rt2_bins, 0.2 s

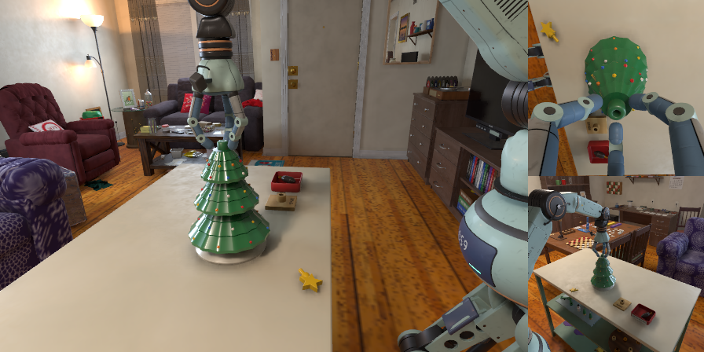R 561 51 1034, 0 0 -100, 83 -56 0, 36, tips 0 -26 146, 23 13 147, -22 12 146. Base. Camera 385 638 1176, 15 -93 -34, -99 -15 -3

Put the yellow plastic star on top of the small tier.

0 128 128 132 128 128 128 168 128 128 128 127 128 128 129 127 128 128 128 128
